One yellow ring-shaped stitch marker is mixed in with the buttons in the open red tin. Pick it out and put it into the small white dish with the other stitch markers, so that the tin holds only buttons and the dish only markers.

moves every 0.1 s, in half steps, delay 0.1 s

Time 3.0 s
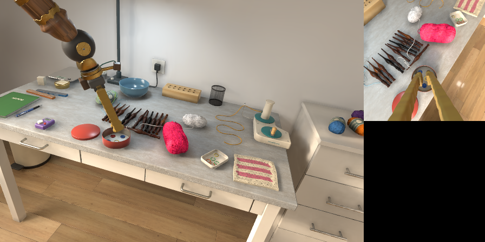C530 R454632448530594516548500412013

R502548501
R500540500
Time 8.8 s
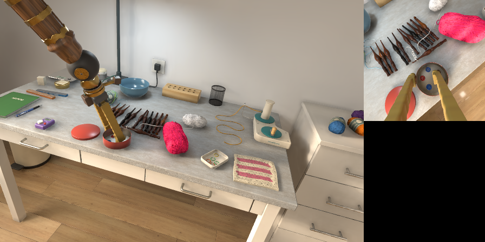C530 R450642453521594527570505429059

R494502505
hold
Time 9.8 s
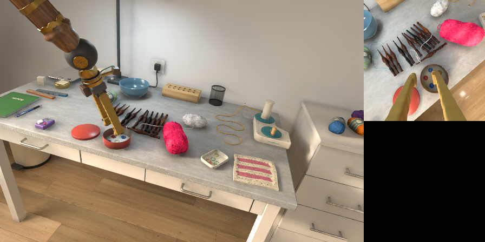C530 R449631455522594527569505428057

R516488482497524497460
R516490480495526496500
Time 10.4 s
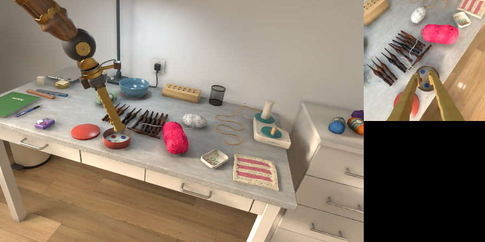C530 R454627449530594517548501412022

hold
hold
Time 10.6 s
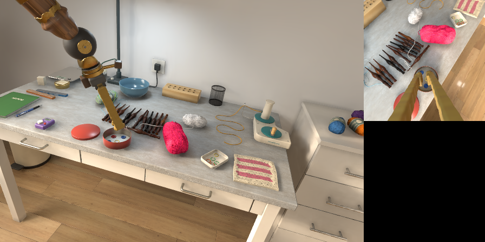C530 R454627449530594516547500412013

hold
hold
hold
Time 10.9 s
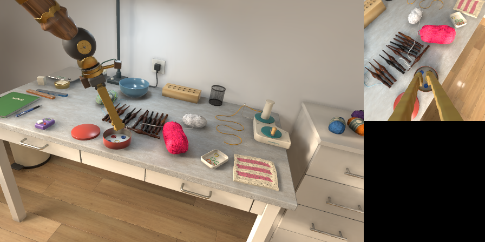C530 R454627449530594516547500412013

R502520499
R505542497
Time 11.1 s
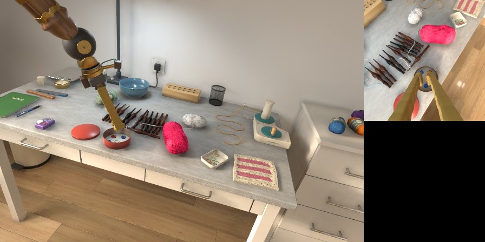C530 R454627449530594516547500412013

R503550497
R501546498
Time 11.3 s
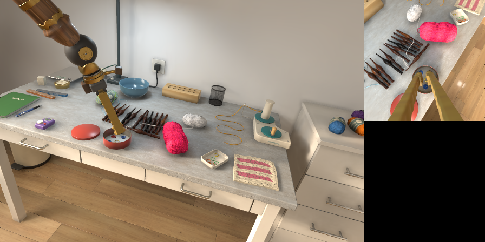C530 R455633448530594516547500412013

R500540500
R500532500
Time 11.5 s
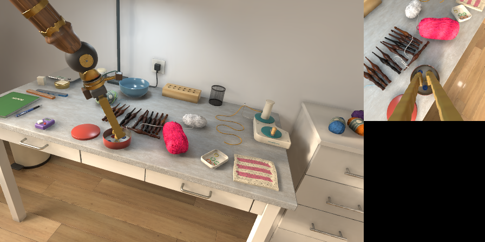C530 R455638448530594516547500412013

R500522500
R500516500
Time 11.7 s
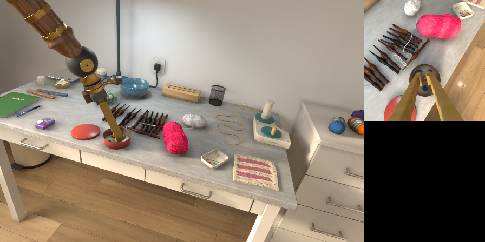C530 R455642448530594516547500412013

R501508498
R502508494
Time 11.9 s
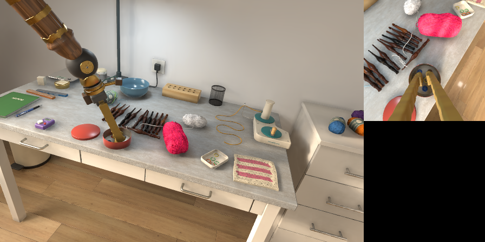C530 R455642448530594516547500412013

R502508492
R502508492
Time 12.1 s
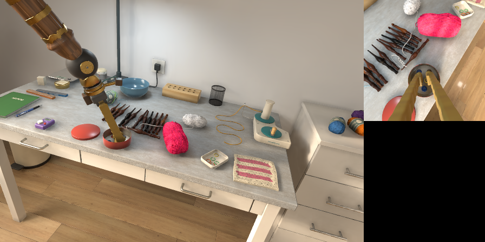C530 R455642447530594516547500412013

R504510493
R504510495500500500487
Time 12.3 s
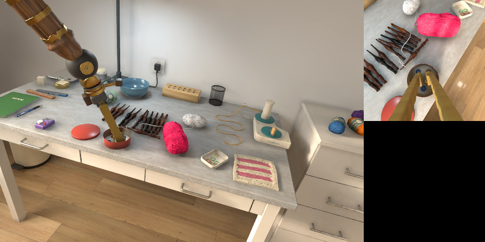C530 R456643447530594516547500412013

R503506497
hold
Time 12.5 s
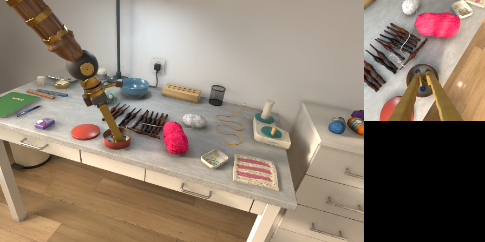C530 R456643446530594516547500412013

hold
hold
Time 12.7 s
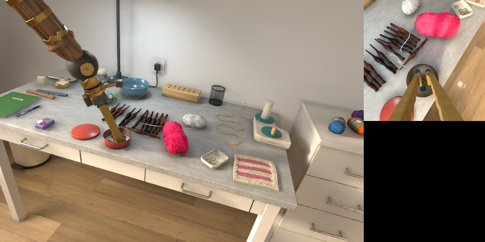C530 R456643446530594516547500412013

hold
hold
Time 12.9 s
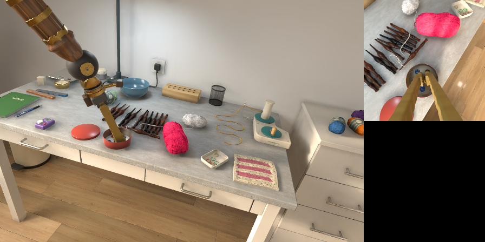C530 R456643446530594516547500412004

hold
hold
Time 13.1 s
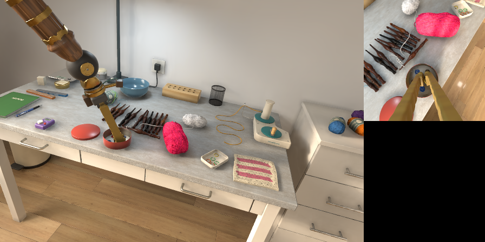C530 R456643446530594516547500412003

hold
R500484500
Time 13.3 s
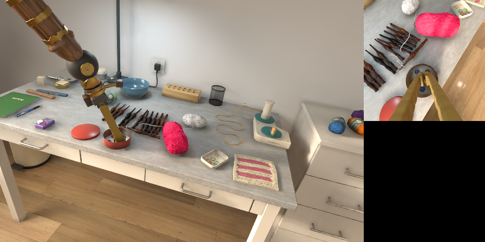C530 R456643446530594516547500412003

R500458500
R502432499
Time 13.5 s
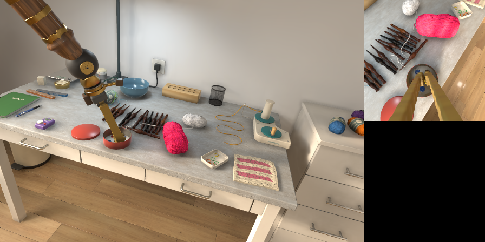C530 R456639446530594516547500412003

R509418498
R528416498501498502500
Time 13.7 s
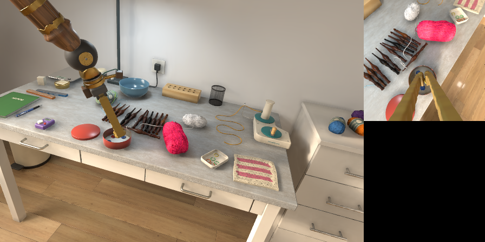C530 R457632446531594516547500412003

R552424495503496503500
R576450491503494503500
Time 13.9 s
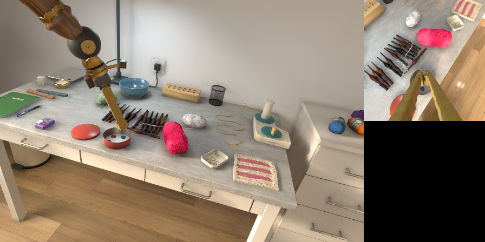C530 R462621445529594518549502413003

R595476491503494503500
R601494490506496502500
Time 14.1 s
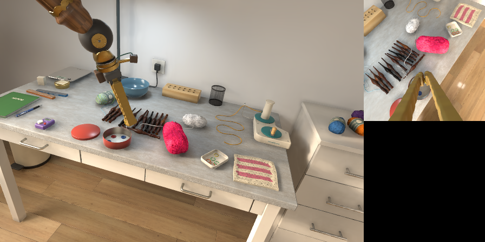C530 R473618444526594519551504414003

R603498489506496500500
R601500490504496499500
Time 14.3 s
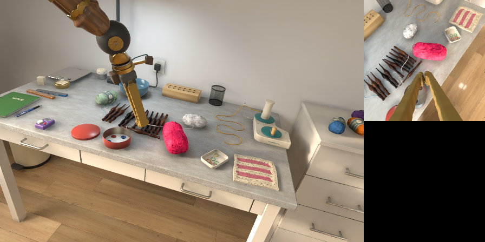C530 R484618443525594522552506415002

R603500491504496499500
R603500489504494499500
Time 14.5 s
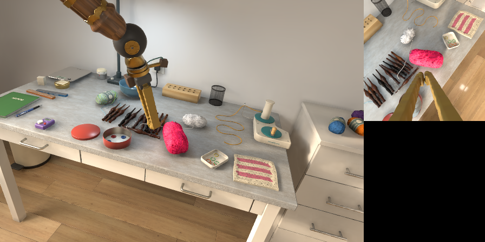C530 R492618443524594523553507416002

R602500489504494499500
R602500489504496499500
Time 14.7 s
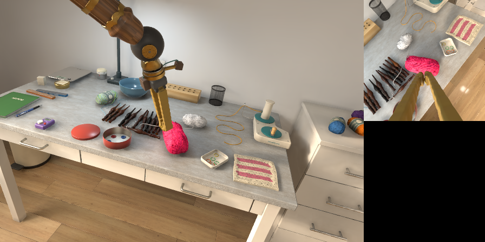C530 R507618441522594525556509417002

R601500490506496500500
R601502490506496500500
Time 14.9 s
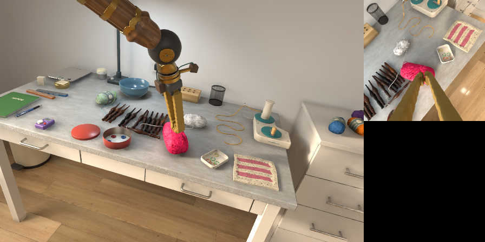C530 R515618440521594527557511418002

R603506491504496499500
R603514491504496499500
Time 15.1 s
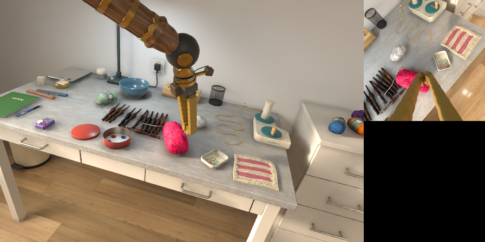C530 R526618439520594529558513419002

R599522490506494500500
R588530491
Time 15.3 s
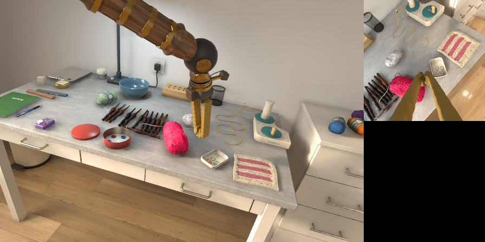C530 R538620438518594530559514421002

R578534492504498499500
R562530495
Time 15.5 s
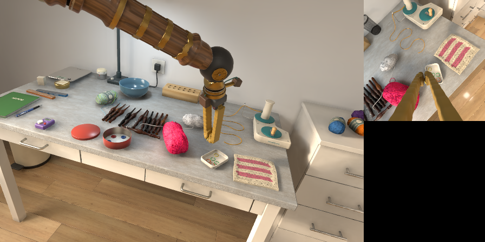C530 R549624436517593532561516422002

R545526497
R524514497
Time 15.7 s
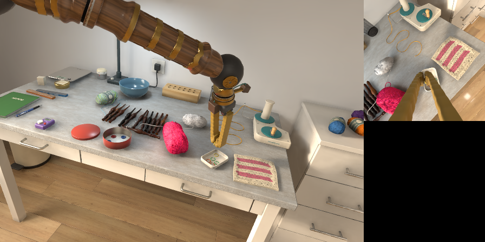C530 R554627436517593533561516422002

hold
R500498500
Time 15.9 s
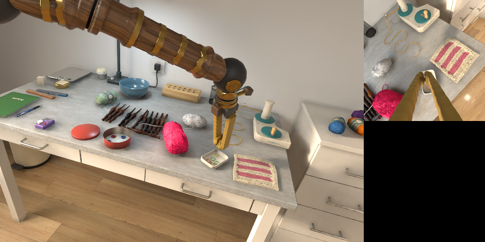C530 R555628436517593533561516422002

hold
R500504500
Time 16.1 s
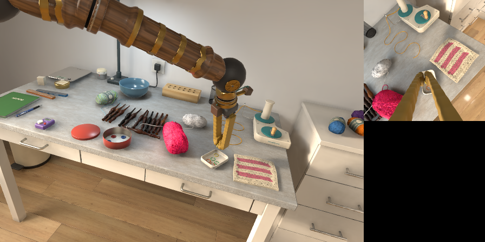C530 R555628436518593533561516422002

R504526501
R505548504
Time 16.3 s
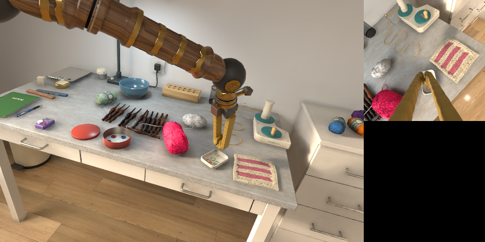C530 R555629436518593533561516422002

R503552503
R501540502
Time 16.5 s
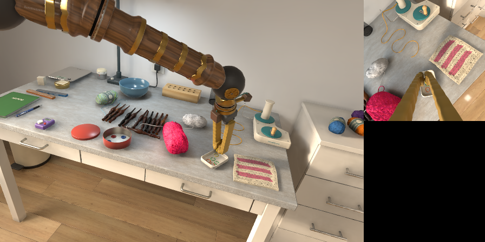C530 R556636436517593533561516422002

R500530500
R498520499
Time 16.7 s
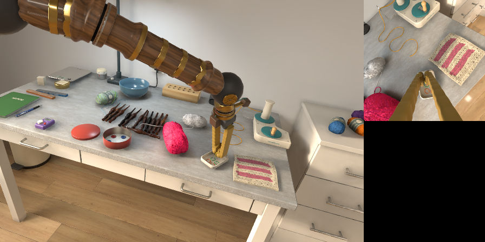C530 R556639436517593533561516422002

R500510500
hold
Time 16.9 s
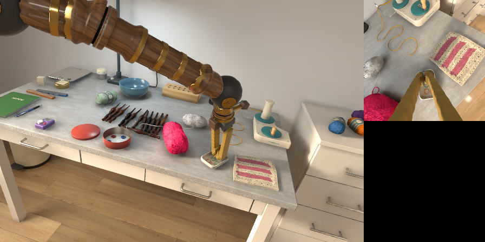C530 R556641436518593533561516422002

hold
hold
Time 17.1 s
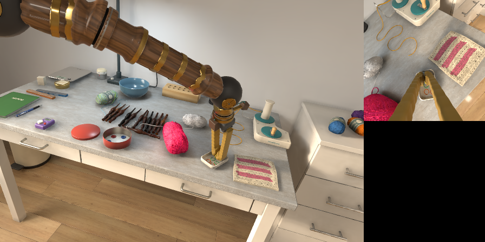C530 R556642436518593533561516422002

R500498500500500500510
R500498500500500500508
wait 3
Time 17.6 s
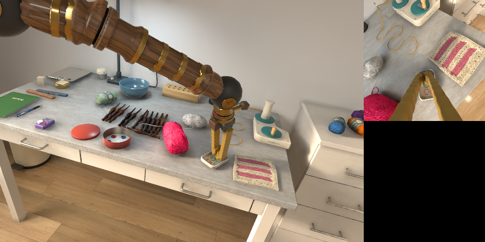C530 R556641436518593533561516422002

hold
hold
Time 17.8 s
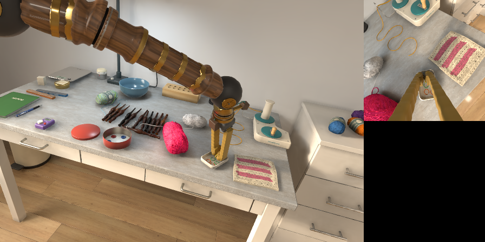C530 R556641436518593533561516422012

hold
R498494499
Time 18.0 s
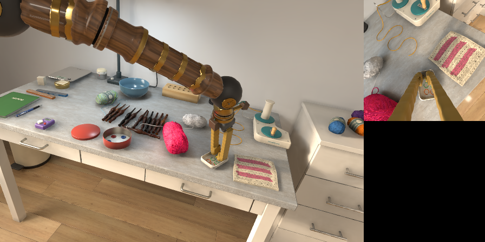C530 R556641436518593533561516422014

R498484499
R500470500
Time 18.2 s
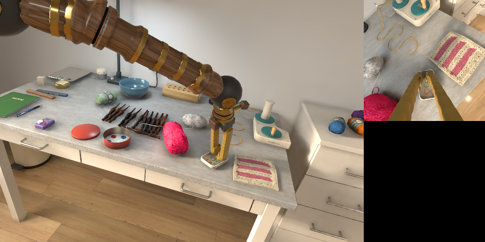C530 R556641436518593533561516422014

R500454500
R497438497500500500540
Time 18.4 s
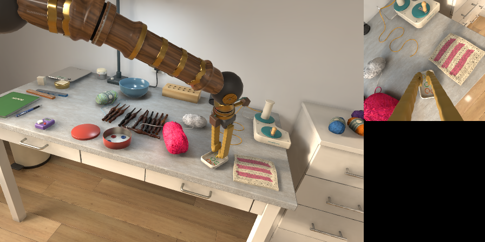C530 R556637436518593533561516422014

R488426490500500500540
R482420484500500500540
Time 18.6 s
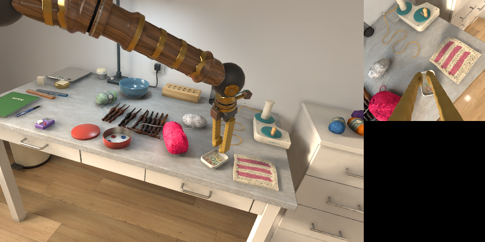C530 R555629436518593533561516422014

R475424480500500500540
R473432479500500500540
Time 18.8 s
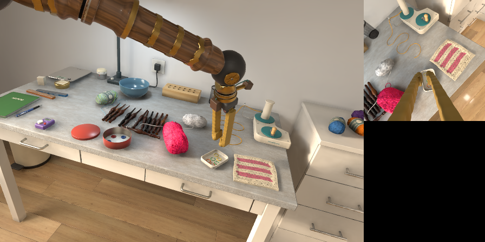C530 R553621434518593533561516422018

R475444480499500502540
R479462485499500502540
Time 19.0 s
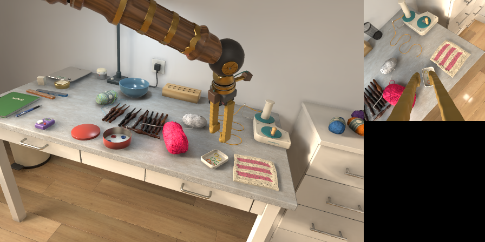C530 R550613432519592533561516422035

R490482493
hold
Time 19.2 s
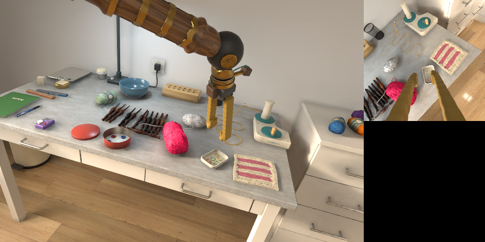C530 R548610430518593533560516422057

hold
R499500502
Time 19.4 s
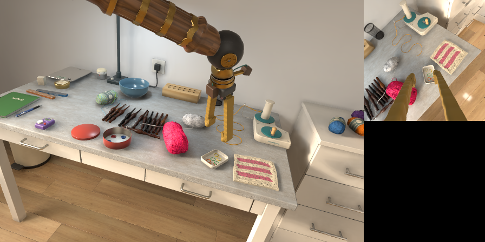C530 R548610430518593533561516422070

hold
hold
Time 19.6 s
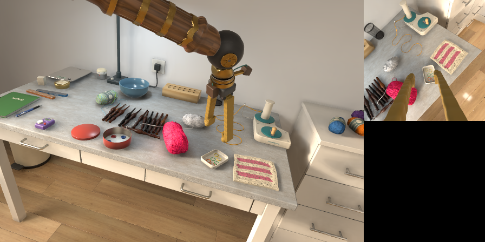C530 R548610430518593533561516422070

hold
hold
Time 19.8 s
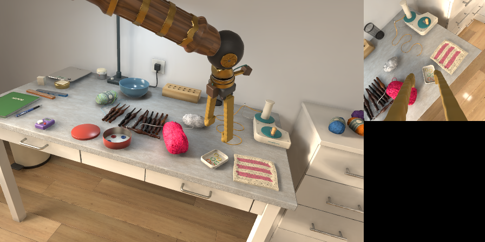C530 R548610430518593533561516422070

hold
hold
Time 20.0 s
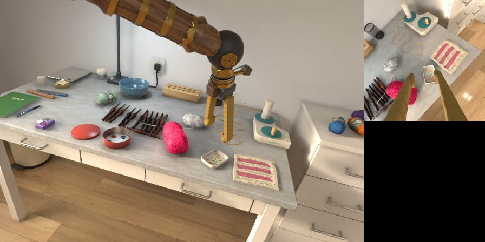C530 R548610430518593533561516422070

hold
hold
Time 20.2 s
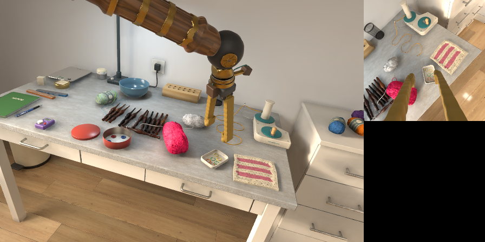C530 R548610430518593533561516422070

hold
hold
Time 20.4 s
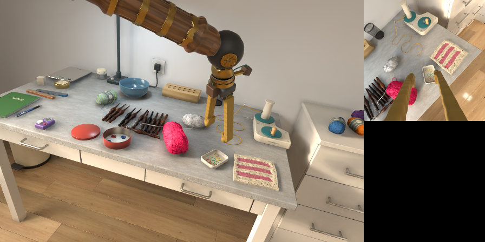C530 R548610430518593533561516422070

done
